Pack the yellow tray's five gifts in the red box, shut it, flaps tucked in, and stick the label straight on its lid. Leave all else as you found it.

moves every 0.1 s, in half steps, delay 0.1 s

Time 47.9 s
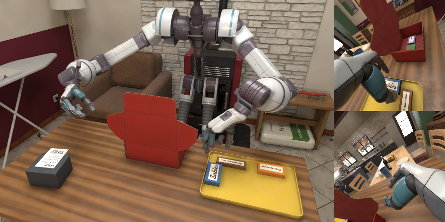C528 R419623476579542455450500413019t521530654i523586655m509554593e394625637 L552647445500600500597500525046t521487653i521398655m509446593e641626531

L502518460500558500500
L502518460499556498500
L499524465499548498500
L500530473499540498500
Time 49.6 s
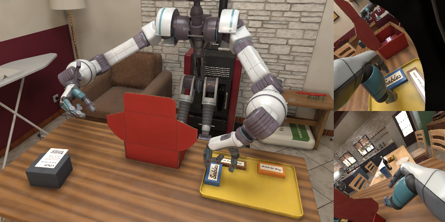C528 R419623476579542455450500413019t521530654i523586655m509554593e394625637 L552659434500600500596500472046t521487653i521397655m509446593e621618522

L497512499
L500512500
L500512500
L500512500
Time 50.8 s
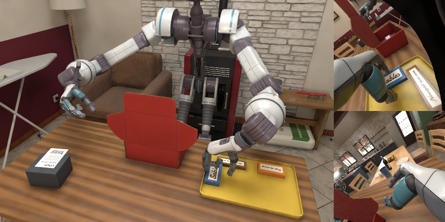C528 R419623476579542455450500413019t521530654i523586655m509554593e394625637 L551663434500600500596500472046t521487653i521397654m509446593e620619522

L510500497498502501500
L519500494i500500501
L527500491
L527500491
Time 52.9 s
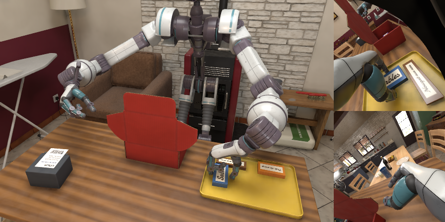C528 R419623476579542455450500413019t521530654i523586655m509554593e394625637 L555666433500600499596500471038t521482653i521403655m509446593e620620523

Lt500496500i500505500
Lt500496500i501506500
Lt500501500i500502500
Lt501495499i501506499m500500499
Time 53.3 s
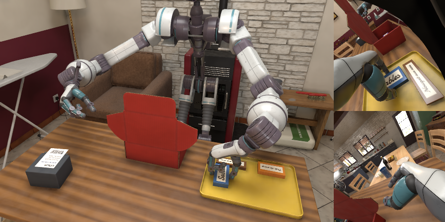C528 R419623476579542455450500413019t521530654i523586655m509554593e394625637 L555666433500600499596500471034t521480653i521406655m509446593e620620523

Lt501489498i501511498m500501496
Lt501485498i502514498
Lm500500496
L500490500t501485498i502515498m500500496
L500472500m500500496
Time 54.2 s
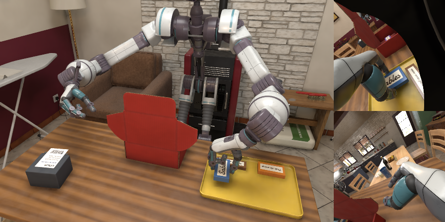C528 R419623476579542455450500413019t521530654i523586655m509554593e394625637 L554655434500600499596500471032t521479653i522408655m509446583e624618522

L498474528503450501500m500499497e572532534
L498480534501444502500
L497478537501444502500
L494480542501444502500m500499498
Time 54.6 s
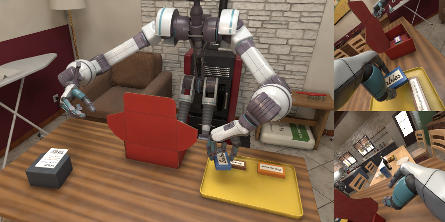C528 R419623476579542455450500413019t521530654i523586655m509554593e394625637 L554649440501600499600499504032t521479653i522408655m509445580e638624529

L493480542501444502500
L493482542501444502500
L490482541501444502500
L486482542501444502500
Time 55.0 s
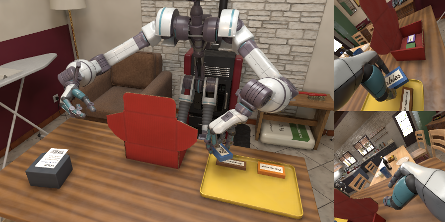C528 R419623476579542455450500413019t521530654i523586655m509554593e394625637 L552645448500600500591500542032t521479653i522408655m509444578e648629536

L479482540500444500500
L471482541500444500500
L448486540500450500500
L419490543500462500500
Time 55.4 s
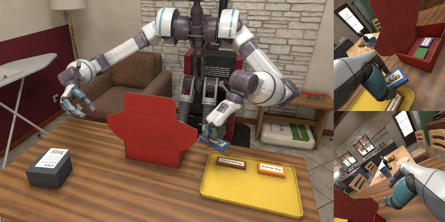C528 R419623476579542455450500413019t521530654i523586655m509554593e394625637 L549642455500600500571500570032t521479653i522408655m509444578e650631539

L395494540499474498500
L386496537499480498500
L383500533499482498500
L384498531500482500500
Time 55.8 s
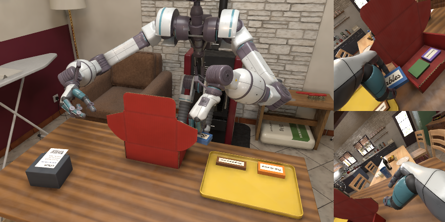C528 R419623476579542455450500413019t521530654i523586655m509554593e394625637 L528641464500600500553500585032t521479653i522408655m509444578e631636534

L386498530500482500500e397506479
L386498530500480500500e395502481
L386498530499480498500e392500484
L385500533499482498500e388500490
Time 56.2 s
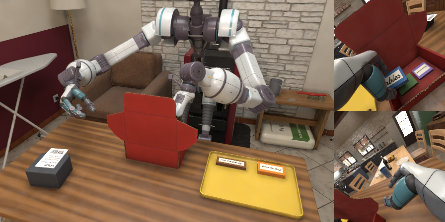C528 R419623476579542455450500413019t521530654i523586655m509554593e394625637 L508640469499600500542500591032t521479653i522408655m509444578e616637531

L395498527497484499500e398498495
L415498523498488501500e418496499
L446498515498492501500e448496500
L475500508500496500500
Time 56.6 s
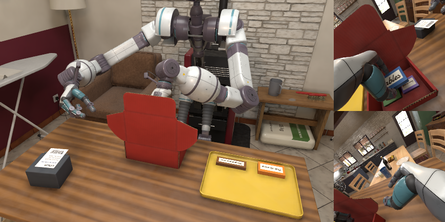C528 R419623476579542455450500413019t521530654i523586655m509554593e394625637 L486640474500600500531500595032t521479653i522408655m509444578e593636529

hold
hold
hold
L501512497
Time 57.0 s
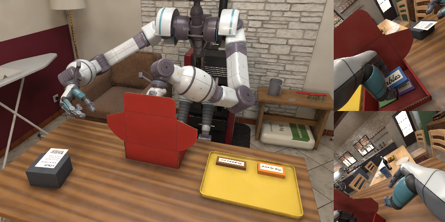C528 R419623476579542455450500413019t521530654i523586655m509554593e394625637 L484640475500600500530500595032t521479653i522408655m509444578e592636529

L503528495
L503548497
L501560497498500501500
L502566499
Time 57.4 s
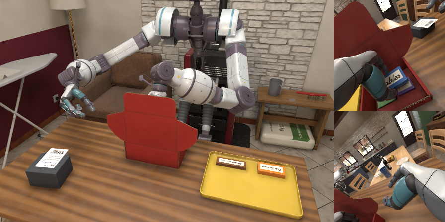C528 R419623476579542455450500413019t521530654i523586655m509554593e394625637 L484647474500600500530500595032t521479653i522408655m509444578e594640532

L500566500
L500552500e513518513
L500538500
L502522499
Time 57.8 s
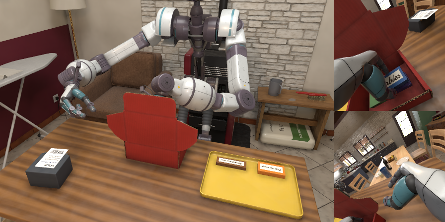C528 R419623476579542455450500413019t521530654i523586655m509554593e394625637 L484658474500600500530500595032t521479653i522408655m509444578e595644534

L501516502
L500508500
hold
hold
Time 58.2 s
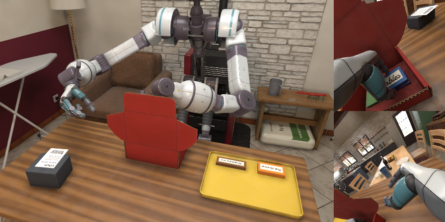C528 R419623476579542455450500413019t521530654i523586655m509554593e394625637 L484662474500600499530501595032t521479653i522408655m509444578e596645535

hold
L500498500t501492499i501507499
Lt499500500i500501500
L500496500t500501500i500499500
L500492500
L501476502t500501500i500499500
L501456502
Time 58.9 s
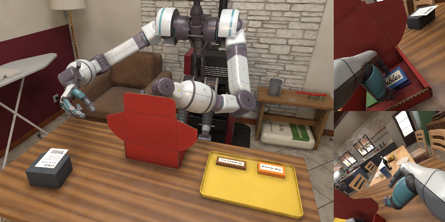C528 R419623476579542455450500413019t521530654i523586655m509554593e394625637 L484661474500600499530501595035t521481653i522406655m509444578e596645535

L501432502t500505500i499495500m500500501
L504416501t500507500i500491500m500501506e490464474
L520416498t500507500i500491500m500501507e504464473
L543428490t500503500m500500507e522468478
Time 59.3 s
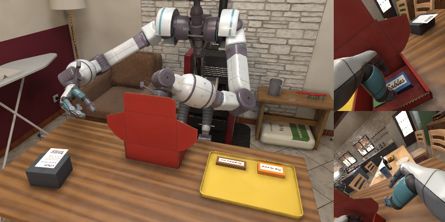C528 R419623476579542455450500413019t521530654i523586655m509554593e394625637 L485647475500600499530501595044t521486653i521400655m509445582e595638531

L573460479502500499500m500500507e551484490
L595484469m499500507e575496499
L609502465e590504505
L610502465m500500503e593502508
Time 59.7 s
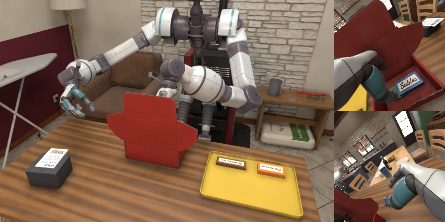C528 R419624476579542455450500413019t521530654i523586655m509554593e394625637 L500640470500600499530501595047t521488653i521396655m508445591e608637530

L609504465e592498512
L609504465
L609504465
L609504465
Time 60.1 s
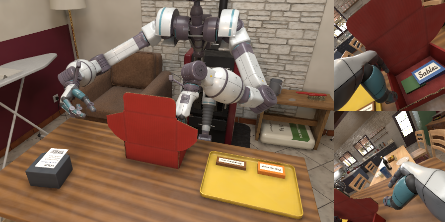C528 R419623476579542455450500413019t521530654i523586655m509554593e394625637 L519640464500600499530501595047t521488653i521396655m509445593e622637532

L609506465
L609508465
L609512465502502499500e584486526
L609512465e582482526
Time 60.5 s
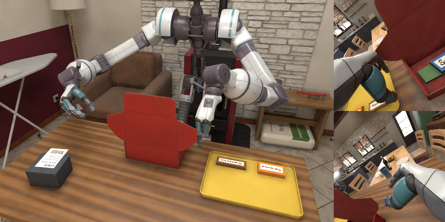C528 R419623476579542455450500413019t521530654i523586655m509554593e394625637 L544641457500600499530501595047t521488653i521396655m509445593e643635538

L609516465
L607518468
L607520468
L607518466
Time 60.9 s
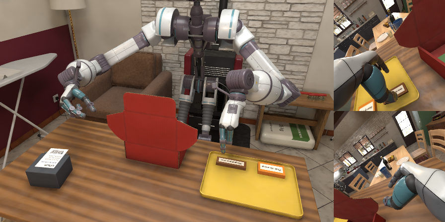C528 R419623476579542455450500413019t521530654i523586655m509554593e394625637 L565644450500600500531500595047t521488653i521396655m509445593e657632544

L609518465
L609520465
L607520468500502500500
L605522468
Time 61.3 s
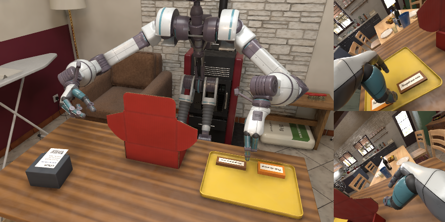C528 R419623476579542455450500413019t521530654i523586655m509554593e394625637 L587648443500600500531500595047t521488653i521396655m509445593e669629551

L596526471e544480526
L580532474
L548538485
L517536495
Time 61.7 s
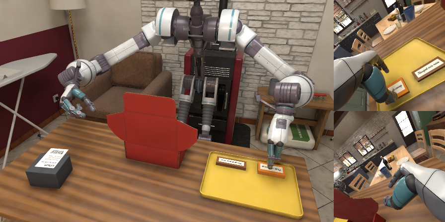C528 R419623476579542455450500413019t521530654i523586655m509554593e394625637 L603653438500600500532500595047t521488653i521396655m509445593e675626554

L500526500
L498510501500500500500
hold
hold
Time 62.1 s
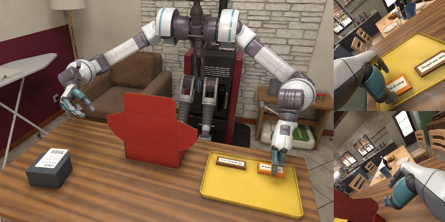C528 R419623476579542455450500413019t521530654i523586655m509554593e394625637 L605658438500600500532500595047t521488653i521396655m509445593e675627556

hold
L500502500
L498506501500496500500
L496510501
L496512501
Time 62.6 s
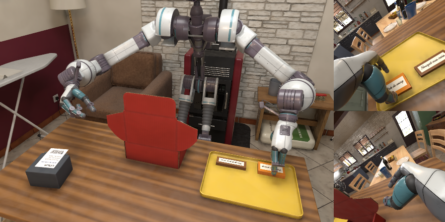C528 R419623476579542455450500413019t521530654i523586655m509554593e394625637 L605659438500600500530500595047t521488653i521396655m509445593e675628556

L500512500499498498500
L500514500
L500514500
L500514500
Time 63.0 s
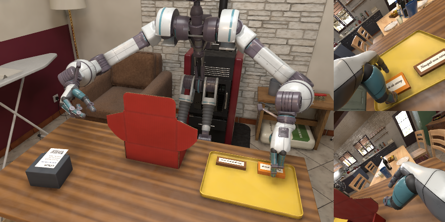C528 R419623476579542455450500413019t521530654i523586655m509554593e394625637 L605661438500600500529500596047t521488653i521396655m509445593e675629556

L500512500
L500512500
L500512500
L500510500
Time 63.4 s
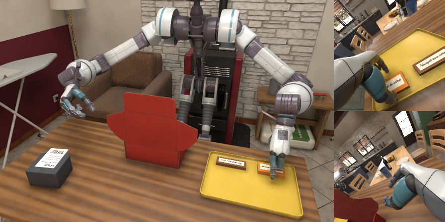C528 R419623476579542455450500413019t521530654i523586655m509554593e394625637 L605664438501600500529500596047t521488653i521396655m509445593e674630557

L500508500
hold
hold
hold
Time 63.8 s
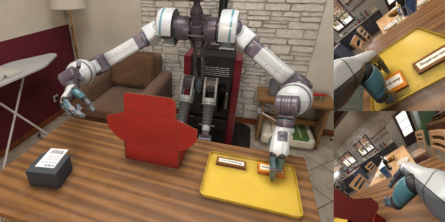C528 R419623476579542455450500413019t521530654i523586655m509554593e394625637 L605665438501600500529500596048t521489653i521396655m509445593e674630557

Lt501499500
hold
L499500498t501498501
L498500492499502503500
L496500487t500498500
L495500485
L495500485
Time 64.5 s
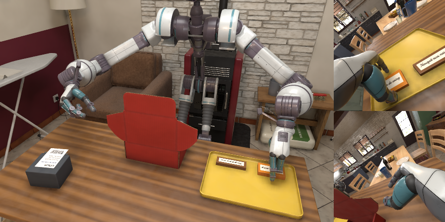C528 R419623476579542455450500413019t521530654i523586655m509554593e394625637 L605665436499600500530500595046t522487654i521396655m509445593e673631556

L495500485t500501500
L496500495
L502498512t499501500
L507500521
